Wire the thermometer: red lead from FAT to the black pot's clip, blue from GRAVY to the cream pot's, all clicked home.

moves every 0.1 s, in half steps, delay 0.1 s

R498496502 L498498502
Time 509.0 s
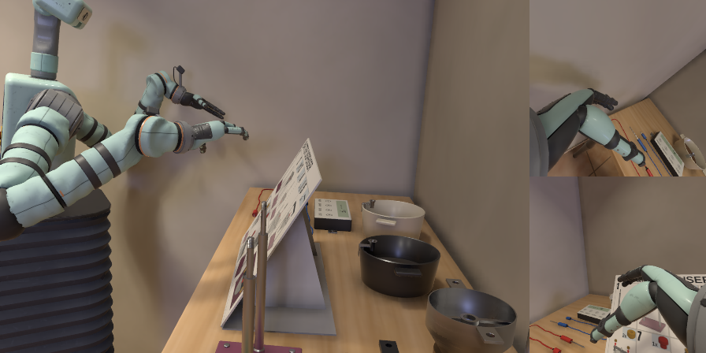C513 R479539516527546585591459494081t513490603i518589604m503590605e388563450 L460536654575531442452464420080t513510603i518411604m503411605e375577669

R503500515498498498500t500506501i500494501m500494500
R511506537495496495500t500511501i500489501m500488500 L496496501
R523516553490494490500t500511501i500488501m500488500
R533522563485490485500t500512500i500489500m500488500
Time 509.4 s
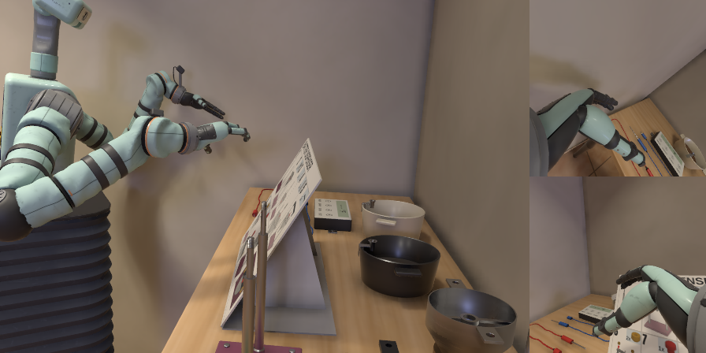C513 R482541523526548583589455498067t513499605i518578606m503579605e394564451 L459536654575531442452464420080t513510603i518411604m503411605e375577669

R542526571477490481500t500511500i500489500m500488500
R547528576473494479500t500512500i500490500m500488500e583516532
R546528578472498478500t500512500i500489500m500488500e583526544
R542530581469502482500t500511500i500489500m500489500e583530554
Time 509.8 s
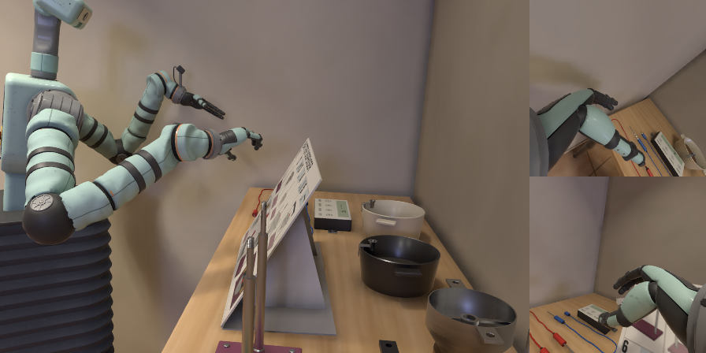C513 R493549539530559575581443512039t513513605i518565606m503565605e412568458 L460536654575531442452464420080t513510603i518411604m503411605e375577669

R533532584466508485500t500509500i500494500m500495500e577536565
R523532584467514490500t500503500i500496500m500496500e571540577
R513532582469518494500i500497500m500499500e564540583
R504532578470520496500t501506498i500494498m500496499e556538590
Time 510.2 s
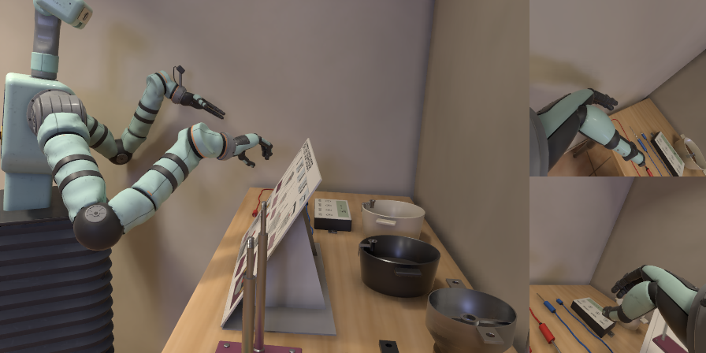C513 R499558557541572556578441519025t513520605i518558606m503558605e427576474 L459536654575531442452464420080t513510603i518411604m503411605e375577669

R498532573471522501500t500502500i500499500m500499500e552534593
R496532566473524505500e545528598
R494532562472524507500e536526602
R493532560474524509500t500499500i500501500e527522605
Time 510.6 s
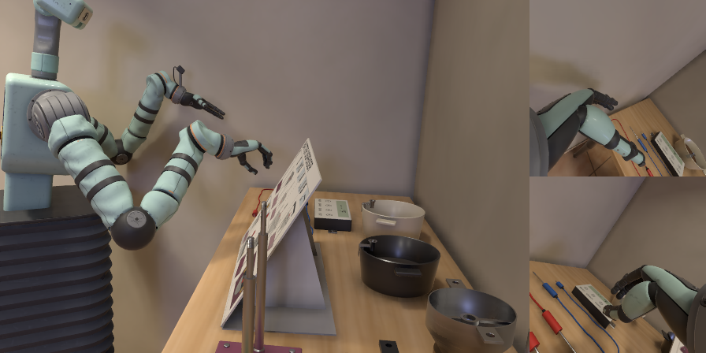C513 R500566571546583531583447517022t513522605i518557606m503557605e436583495 L459536654575531442452464420080t513510603i518411604m503411605e375576669

R490534555475524512500e519520605
R490534551475524512500
R491536547475524514500
R491540545477524516500
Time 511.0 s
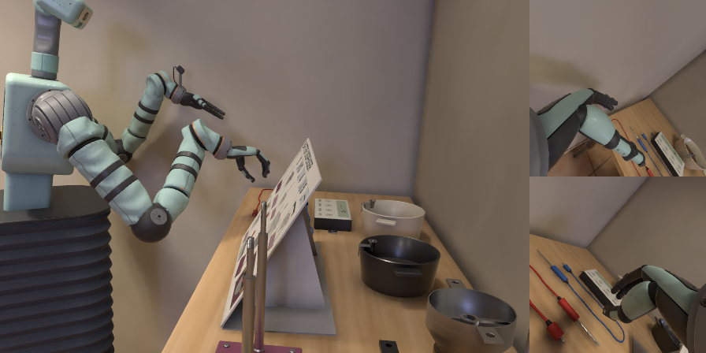C513 R498575582541591507590458510023t513522604i518557605m503557605e438587518 L459536654575531442452464420080t513510603i518411604m503411605e375577669

R493542539479522516500
R494544533479522516500
R493542525483518513500
R495538515490510508500
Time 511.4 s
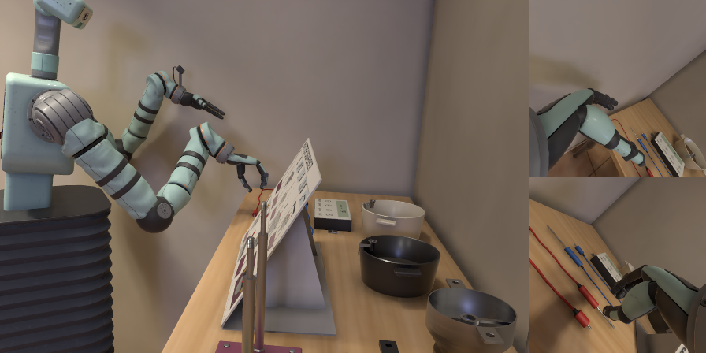C513 R496585589530595487595470501023t513521604i518557605m503557605e435588535 L459536655575531442452464420080t513510603i518411604m503411605e375577669

R497524506495504503500
R498508500
hold
hold
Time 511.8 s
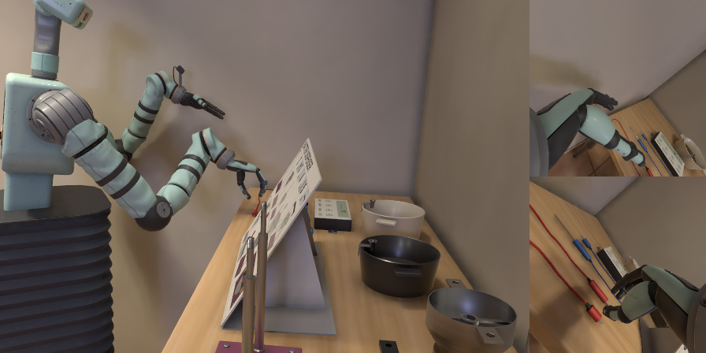C513 R496589590528595484596471499023t513521604i518557605m503557605e434588536 L459536654575531442452464420080t513510603i518411604m503411605e375577669

hold
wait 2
R496494497
hold
R498496498
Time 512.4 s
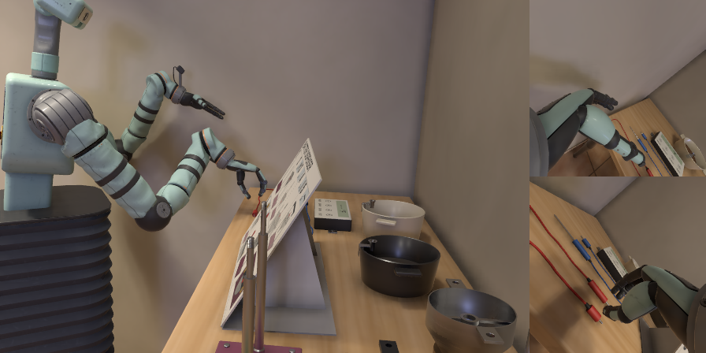C513 R496588589528595485596471500023t513521604i518557605m503557605e434588536 L459536655575531442452464420080t513510603i518411604m503411605e375577669

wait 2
R502508498496504511500e506494511
R507520495494506521500
R507524497493506525500
R504524499491508525500
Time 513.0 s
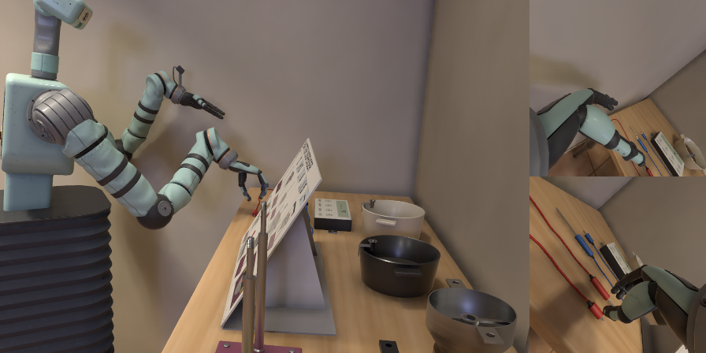C513 R497592589518597481598481497023t513521604i518557605m503557605e435587540 L459536655575531442452464420080t513510603i518411604m503411605e375577669

R502522498492506521500
R500522498495504517500
R498518498
R498516498
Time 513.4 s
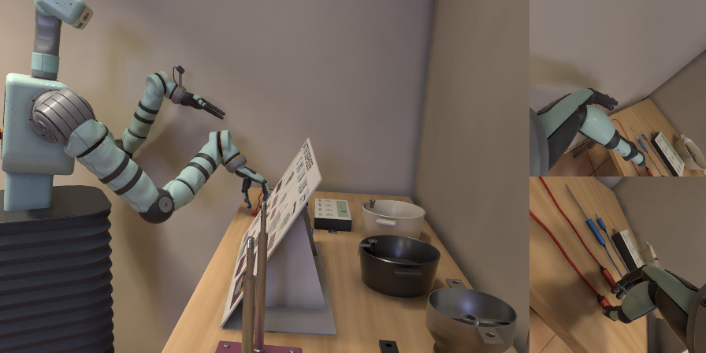C513 R497598589502597475600496494023t513521604i518557605m503557605e434586544 L459536655575531442452464420080t513510603i518411604m503411605e375577669

R498512498
R498506498
R498504500
R498502500
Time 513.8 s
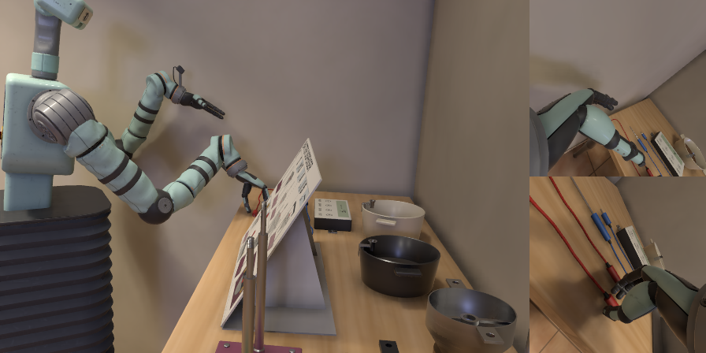C513 R497601589502597475600496494023t513521604i518557605m503557605e434586543 L459536654575531442452464420080t513510603i518411604m503411605e375577669

hold
hold
Rt500503500i500497500m500497500
Rt500505500i500494500m500495500
Rt500505500m500495500
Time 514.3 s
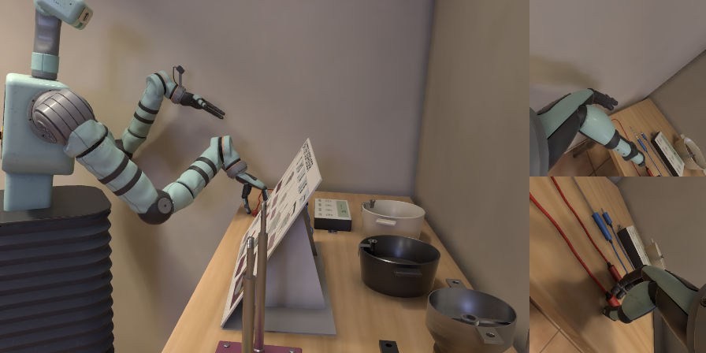C513 R497601589502597475600496494020t513523604i518556606m503555605e434586543 L459536655575531442452464420080t513510603i518411604m503411605e375577669

Rt500504500i500494500m500495500
Rt500504500i500494500m500495500
Rt500499500i500497500m500494500
Rt500504499i500497499m500499499
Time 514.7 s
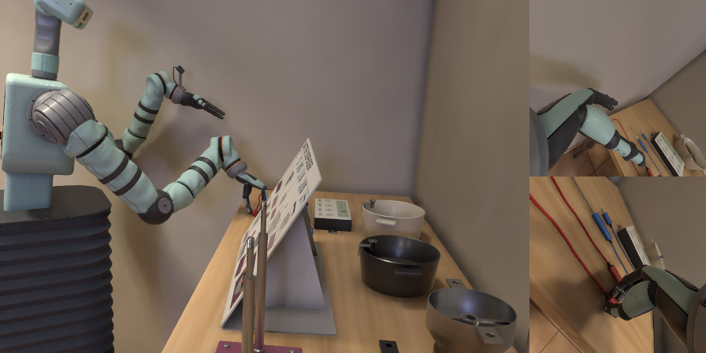C513 R497601589502597476600496494012t513526605i518550606m503550606e434586543 L459536655575531442452464420080t513510603i518411604m503411605e375577669

Rt501509497i500494497m500499498
Rt501515496i499492497m500498498
hold
Rt501513496m500496498
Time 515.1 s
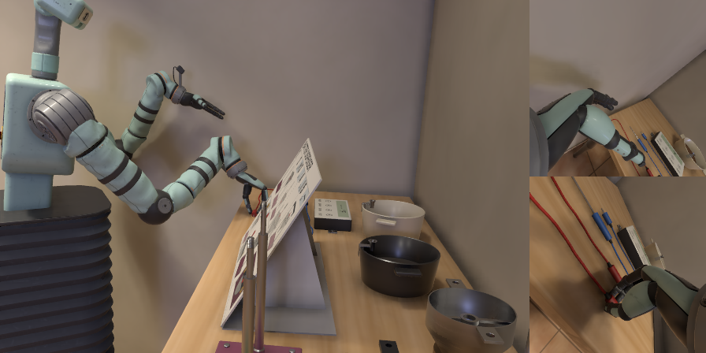C513 R497601589502597475600496494010t513527604i518550605m503550605e434586543 L459536655575531442452464420080t513510603i518411604m503411605e375577669

Ri500491497
hold
hold
R500482498502502498500
